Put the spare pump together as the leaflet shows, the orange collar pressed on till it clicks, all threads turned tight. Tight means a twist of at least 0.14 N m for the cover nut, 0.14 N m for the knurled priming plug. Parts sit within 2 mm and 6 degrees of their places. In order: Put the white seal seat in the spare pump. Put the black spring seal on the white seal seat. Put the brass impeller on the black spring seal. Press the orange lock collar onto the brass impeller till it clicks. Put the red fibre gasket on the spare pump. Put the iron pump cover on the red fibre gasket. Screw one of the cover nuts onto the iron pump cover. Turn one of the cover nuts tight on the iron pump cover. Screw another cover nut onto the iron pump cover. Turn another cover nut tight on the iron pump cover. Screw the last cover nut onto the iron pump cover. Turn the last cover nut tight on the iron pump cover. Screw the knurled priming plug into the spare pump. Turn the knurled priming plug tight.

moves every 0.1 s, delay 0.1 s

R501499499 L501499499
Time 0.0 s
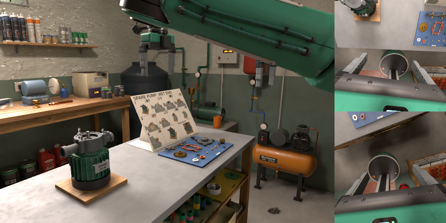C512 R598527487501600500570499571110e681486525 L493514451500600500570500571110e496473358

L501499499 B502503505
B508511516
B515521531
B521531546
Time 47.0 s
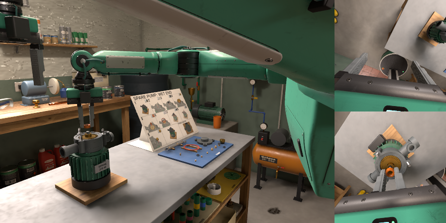C512 R432557447500600500593500536020e521504474 L427514362500600500534500594110e469471278

hold
R501499500
hold
R501502499
R502505499
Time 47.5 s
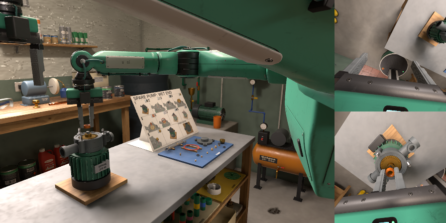C512 R432558446500600500593500536020e521504474 L427514362500600500534500594110e469471278

hold
hold
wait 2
R502500500
R503500501
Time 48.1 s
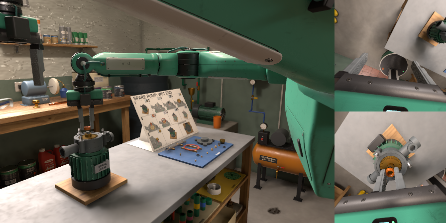C512 R432559446500600500593500536020e521505474 L427514362500600500534500594110e469471278

hold
hold
hold
R501500500
R501502500
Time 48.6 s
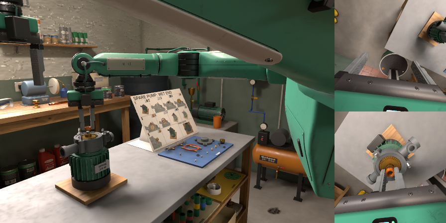C512 R432559447500600500593500536020e521505475 L427514362500600500534500594110e469471278

R501504500
R502505500
R502505500
hold
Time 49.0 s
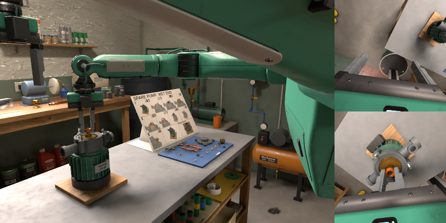C512 R432561447500600500593500536020e521506475 L427514362500600500534500594110e469471278

R501500500
hold
hold
R502500500
R502502500
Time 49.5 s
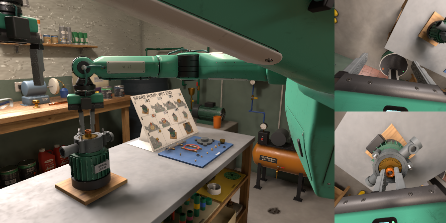C512 R432562447500600500593500536020e521506475 L427514362500600500534500594110e469471278

R501504500
R501505500
R501507500
R501509500
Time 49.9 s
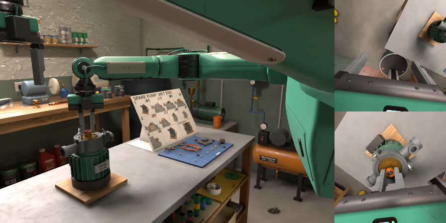C512 R432562447500600500593500536020e521507474 L428514361500600500534500594110e469471278

R501512500
R501514500
R502516500
R502517500
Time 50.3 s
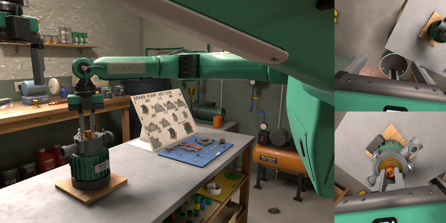C512 R432562447499600500593501536020e521507474 L428514361500600500534500594110e469471279

R500500501500500500500
R501500500500500499500
hold
hold
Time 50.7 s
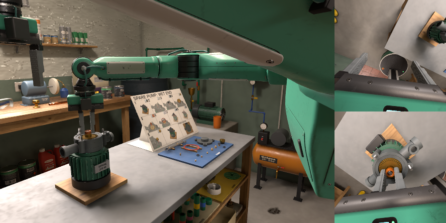C512 R432562447500600500593500536020e521507474 L427515362501600500534500594110e469471279

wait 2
R501499500
R501498500
R501497500
hold
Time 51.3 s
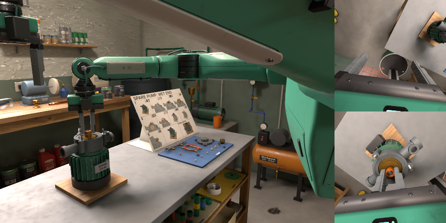C512 R432562447500600500593500536020e521507474 L427514362500600500534500594110e469471278

R501496500
hold
hold
R502499500
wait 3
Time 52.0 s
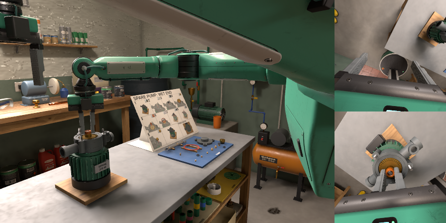C512 R432562447500600500593500536020e521507475 L427514362500600500534500594110e469471278

R502499500500500500510
hold
hold
hold
R501495500
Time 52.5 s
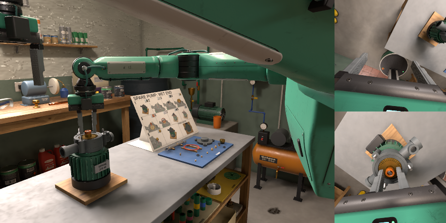C512 R432562447500600500593500536030e521507475 L427514362500600500534500594110e469471278

R501486500
R504476502
R513470509
R523473519 L502499500
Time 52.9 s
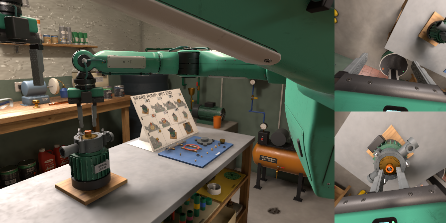C512 R434554448500600501593500536030e523502477 L427514361501600500534500594110e469471278

R534485529
R541499535500499500500
R543506537
R542509535500499499540
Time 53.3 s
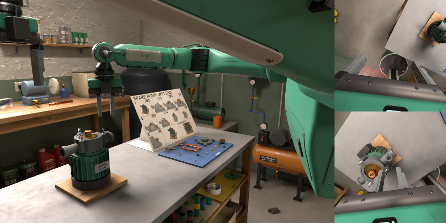C512 R450551462499600501593501537030e539502493 L428514362500600500534500594110e469471278

R541512534500499499540
R540516533500499499540
R540519533499499499536
R539521533
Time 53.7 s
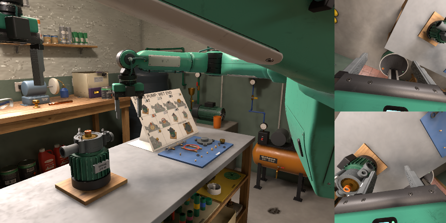C512 R468558477500600500592500538089e557506505 L427514362500600500534500594110e469471278

R539522533500499500500
R538522532
R538522532500499500500
R538522532e538503511
